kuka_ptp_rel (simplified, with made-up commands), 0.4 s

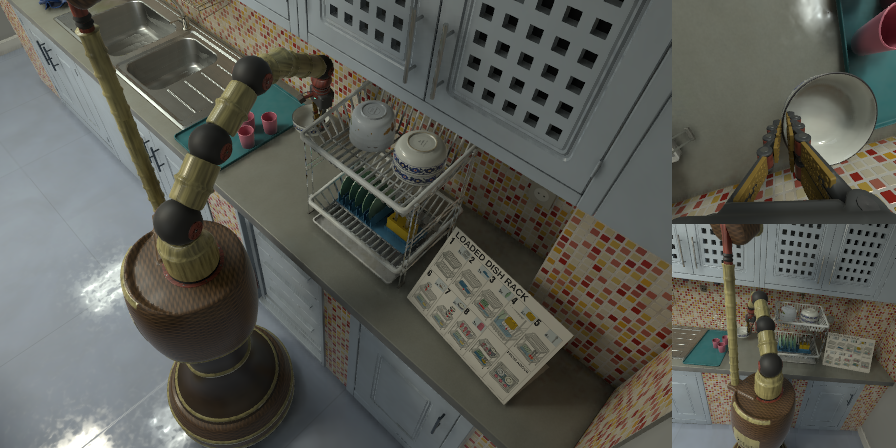R joints -42 53 4 66 4 55 28, 595 528 109, -2 6 -100, -19 98 7, 7. Torso joints 277. Base. Camera 171 -920 1424, 20 58 -79, 95 -32 0

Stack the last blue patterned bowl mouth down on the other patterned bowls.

PTP_REL {A1 0.01, A2 -0.77, A3 0.34, A4 0.91, A5 0.30, A6 -1.06, A7 -0.25}
GRIP(0.2)
